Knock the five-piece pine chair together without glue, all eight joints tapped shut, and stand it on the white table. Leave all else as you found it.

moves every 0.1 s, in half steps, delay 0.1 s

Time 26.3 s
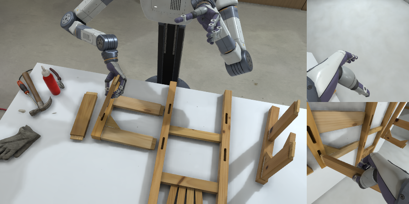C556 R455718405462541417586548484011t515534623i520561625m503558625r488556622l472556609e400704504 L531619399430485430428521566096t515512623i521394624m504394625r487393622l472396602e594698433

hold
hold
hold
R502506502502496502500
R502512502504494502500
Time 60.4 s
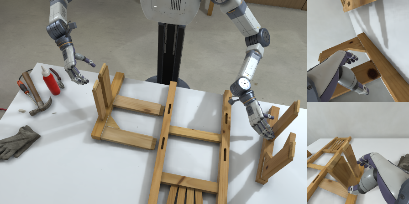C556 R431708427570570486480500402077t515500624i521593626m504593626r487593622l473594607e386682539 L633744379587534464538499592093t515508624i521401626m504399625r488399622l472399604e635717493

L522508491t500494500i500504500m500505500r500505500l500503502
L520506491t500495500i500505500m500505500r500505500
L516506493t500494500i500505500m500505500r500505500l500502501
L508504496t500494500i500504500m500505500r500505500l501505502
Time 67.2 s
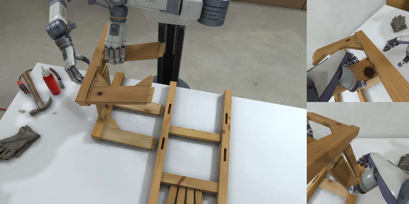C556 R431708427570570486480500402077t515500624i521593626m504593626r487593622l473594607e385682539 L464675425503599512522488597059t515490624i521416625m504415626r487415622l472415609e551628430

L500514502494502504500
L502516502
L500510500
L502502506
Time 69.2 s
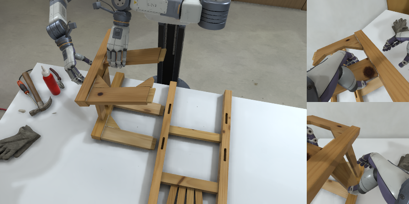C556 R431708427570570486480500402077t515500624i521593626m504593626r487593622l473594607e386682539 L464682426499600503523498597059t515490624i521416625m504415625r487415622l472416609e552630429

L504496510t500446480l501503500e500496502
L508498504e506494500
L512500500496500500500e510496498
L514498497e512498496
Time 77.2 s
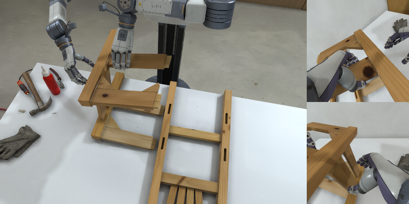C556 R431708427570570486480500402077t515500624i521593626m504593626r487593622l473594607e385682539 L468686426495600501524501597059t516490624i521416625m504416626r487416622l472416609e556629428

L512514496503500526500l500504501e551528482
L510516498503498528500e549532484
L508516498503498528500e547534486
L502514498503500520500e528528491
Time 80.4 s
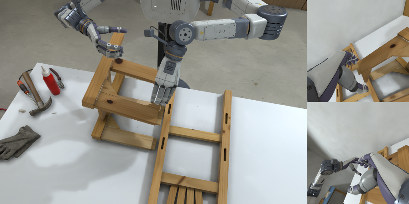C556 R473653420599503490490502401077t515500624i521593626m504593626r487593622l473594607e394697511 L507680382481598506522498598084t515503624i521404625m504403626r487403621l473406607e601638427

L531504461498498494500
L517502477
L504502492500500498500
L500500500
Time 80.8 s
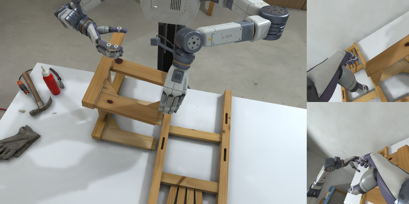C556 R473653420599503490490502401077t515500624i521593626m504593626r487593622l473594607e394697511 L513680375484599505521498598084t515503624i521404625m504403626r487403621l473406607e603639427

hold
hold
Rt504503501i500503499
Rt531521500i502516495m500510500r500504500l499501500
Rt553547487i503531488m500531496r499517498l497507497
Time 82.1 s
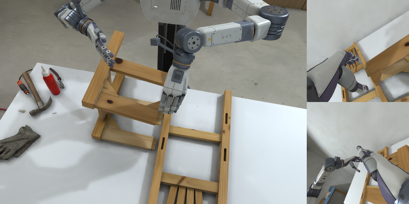C556 R472653420599503490490502401020t558602576i526629609m504644610r482641601l461622586e394697511 L513680375485599505521498598084t515503624i521404625m504403626r487403621l473406607e603639427

Rt478470520i497444445m501418443r507409456l517418480
Rt478479511i499484458r509449441l513440454
Rt487490505r503490461
Rt495496501i500500496m500501493r499500485l503499480
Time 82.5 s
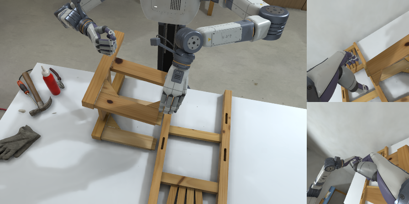C556 R473653420599503490490502401000t540571601i521542568m505540571r491537574l475538575e394697511 L513680375485599505521498598084t515503624i521404625m504403626r487403621l473406607e603639427

Rt499497501i500500498r500501494l501501494
R492496456t499497500m500500499
R476490379
R477552363500498502500e549524410
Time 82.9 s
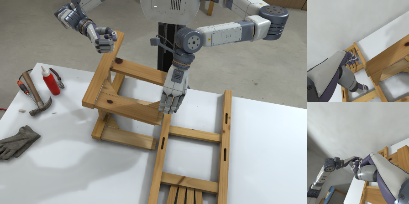C556 R472653417599503490490502401000t535566602i521542564m505541564r490538559l478537555e395697508 L513680375485599505521498598084t515503624i521404625m504403626r487403621l473406607e603639427

R491666418t499500500e550570496
R497716478e548598552
R498544508e507522518
R500352510e494456444
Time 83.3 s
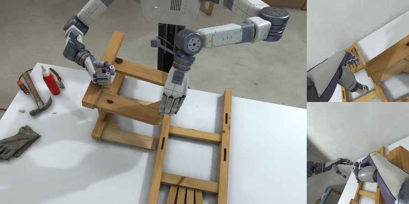C556 R469676398600503491491500400000t535565602i521542563m505540564r490538559l478537555e405709502 L513681374485599505521498598084t515503624i521404625m504403626r487403621l473406607e603639427

R510316556e493470468
R529406629502502494500e470496557
R531550633e461518631
R515658577e499554634
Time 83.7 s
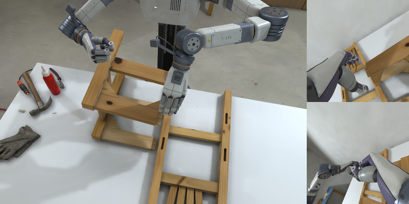C556 R472653411599504490490502400000t535565602i521542563m505540564r490538559l478537555e401703501 L513681374485599506521498598084t515503624i521404625m504403626r487403621l473406607e603639427

R501710520e546584608
R500578494e523534533
R504400490e504488438
R493318464e537500361
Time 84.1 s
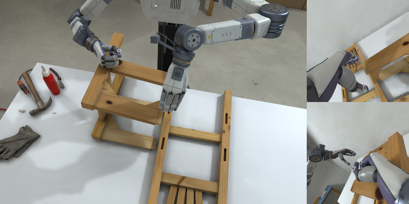C556 R474677422599507490490500401000t535565602i521542563m505540564r490538559l478537555e402711520 L513679376484599505521499598084t515503624i521404625m504403626r487403621l473406607e603639427

R474368399e556490338
R469484361e550488384
R482636401e546542494
R491730464
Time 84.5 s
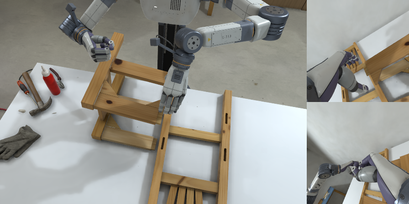C556 R470654404600504491491502400000t535565602i521542563m505540564r490538559l478537555e410709493 L513680375485599505521498598084t515503624i521404625m504403626r487403621l473406607e603639427

R494592498
R498366504e492456440
R506314548e498462440
R527394625e489504526
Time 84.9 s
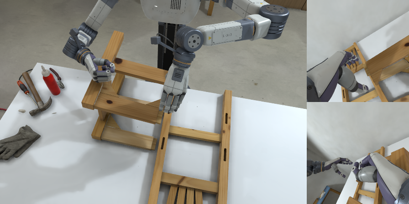C556 R469666400600505491491501400000t535565602i521542563m505540564r490538559l478537555e415714494 L513680376485599505521499598084t515503624i521404625m504403626r487403621l473406607e603639427

R533538635e461532627
R519654583e456530670
R501716524e500544650
R496598498
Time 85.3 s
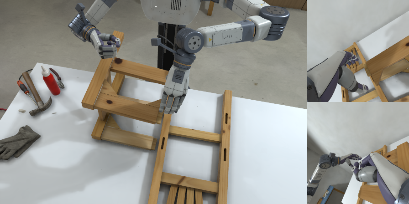C556 R474666421599504490490501400000t535565602i521542563m505540564r490538559l478537554e409717512 L513680376485599505521498598084t515503624i521404625m504403626r487403621l473406607e603639427

R502426492e494484452
R496502488496502492500e514514505 L498508488
R494546494492502492500
hold
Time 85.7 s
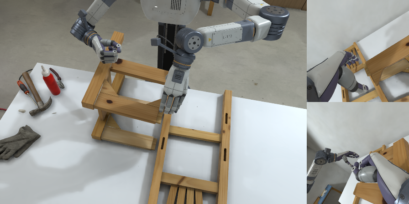C556 R474673420599506490490499401000t535565602i521542563m505540564r490538559l478537554e409718516 L513681374485599505521498598084t515503624i521404625m504403626r487403621l473406607e603639427

hold
L498502498
hold
hold
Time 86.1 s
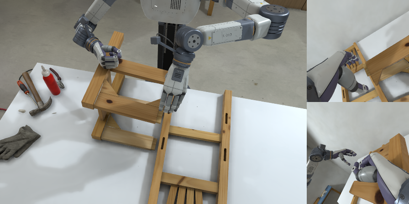C556 R473677421599504490490497401000t535565602i521542563m505540564r490538559l478537554e410719519 L513680375485599505521498598084t515503624i521404625m504403626r487403621l473406607e603639427

hold
R496416498506500494500
R492336496512500492500
R494358498508500494500
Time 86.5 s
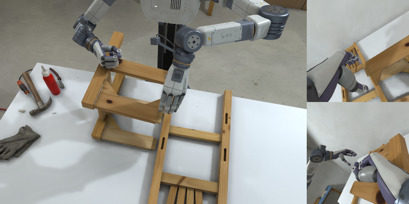C556 R473671421599503490490499401000t535565602i521542563m505540564r490538559l478537554e408717516 L513680375485599505521498598084t515503624i521404625m504403626r487403621l473406607e603639427

R500456500
R502578502e510530544
R498678500
R498702500
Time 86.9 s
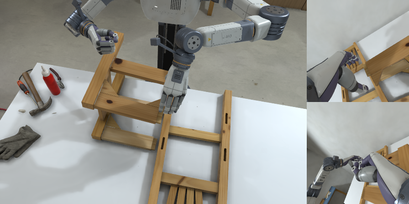C556 R473660420599502490490503401000t535565602i521542563m505540564r490538559l478537554e403710511 L513680375485599505521498598084t515503624i521404625m504403626r487403621l473406607e603639427

R500548500
R502408496e492478442
R490502488494502490500e518518507 L492508488
Re518524541 L494502492
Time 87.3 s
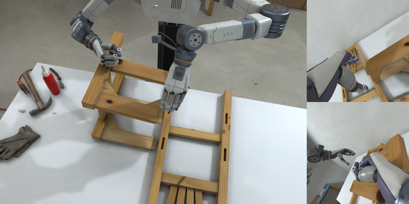C556 R473670421599506490490502401000t535565602i521542563m505540564r490538559l478537554e406715515 L513680376484599505521499598084t515503624i521404625m504403626r487403621l473406607e603639427

hold
hold
hold
hold
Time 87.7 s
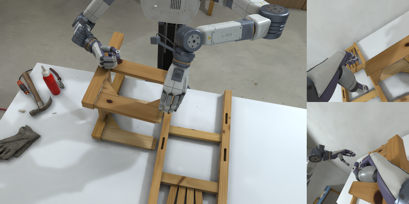C556 R472677421599505489489497401000t535565602i521542563m505540564r490538559l478537554e408717520 L513679376485599505521499598084t515503624i521404625m504403626r487403621l473406607e603639427

R486442441504500494500e539514411
R476378391508498492500e569500322
R477354375508498492500e561462304
R491412424506500496500e530458387
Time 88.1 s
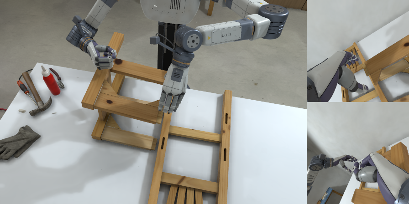C556 R469665410599502490490500401000t535565602i521542563m505540564r490538559l478537554e415718502 L512679376485599505521498598084t515503624i521404625m504403626r487403621l473406607e603639427

R497494476e501490482
R496634504e507550570
R494724506e536584603
R498582500
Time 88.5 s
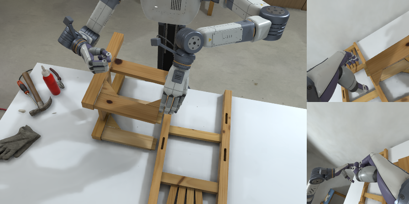C556 R468665400600501490490503401000t535565602i521542563m505540564r490538559l478537554e419717493 L513680375485599505521498598084t515503624i521404625m504403626r487403621l473406607e603639427

R504366498e474444437
R512324548e476456453
R527404631e479504539
R529546639e508564616
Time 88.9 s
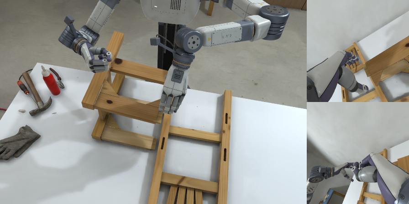C556 R469657403599502490490502401000t535565602i521542563m505540564r490538559l478537554e417715492 L512681374485599505521498598084t515503624i521404625m504403626r487403621l473406607e603639427

R515652579e547586640
R503710516500498498500e573582631
R500600492
R500442488
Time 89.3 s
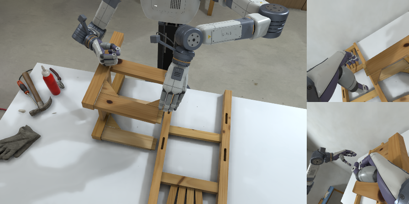C556 R472677422599500489489499401000t535565602i521542563m505540564r490538559l478537554e424729517 L512679376485599505521499598084t515503624i521404625m504403626r487403621l473406607e603639427

R492500490496500490500 L492508488
hold
L500494506
hold
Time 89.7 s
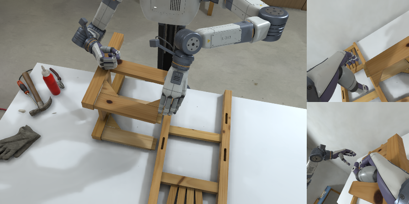C556 R472677421599504489489497401000t535565602i521542563m505540564r490538559l478537554e422728516 L512681374485599506521498598084t515503624i521404625m504403626r487403621l473406607e603639427

hold
hold
R498506496
hold
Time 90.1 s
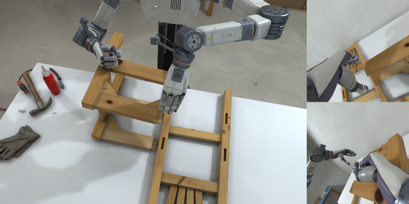C556 R473677422599503489489497401000t535565602i521542563m505540564r490538559l478537554e423729517 L512680375485599505521498598084t515503624i521404625m504403626r487403621l473406607e603639427

R493480474502500494500
R481426421506498492500
R472378379508498494500e478422341
R474374379508498496500e496414344
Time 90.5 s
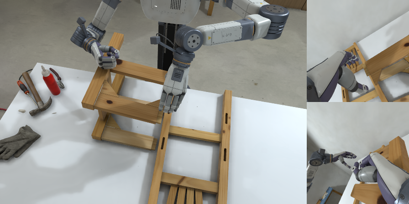C556 R471671415599501489489499401000t535565602i521542563m505540564r490538559l478537554e421725507 L512679375485599505521498598084t515503624i521404625m504403626r487403621l473406607e603639427

R489422432e507446408
R499508480e496494494
R498648502e509556576
R496722504
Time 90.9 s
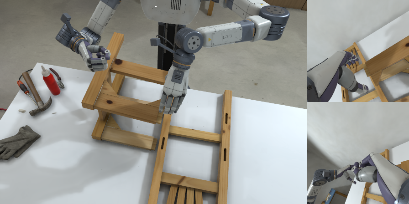C556 R468656399600500491491503400000t535565602i521542563m505540564r490538559l478537554e420714488 L513680375485599505521498598084t515503624i521404625m504403626r487403621l473406607e603639427

R496560500
R502358500e472442433
R512326558e477462459
R531414637e484514547
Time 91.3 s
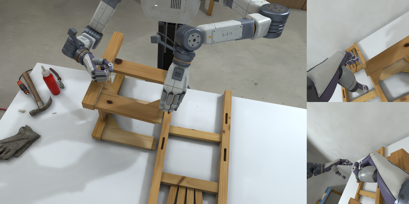C556 R468666400600503491491502400000t535565602i521542563m505540564r490538559l478537554e420717493 L513679376485599505521499598084t515503624i521404625m504403626r487403621l473406607e603639427

R529560633e513570623
R513666569e553588642
R501710514e573580629
R500568494e523522537
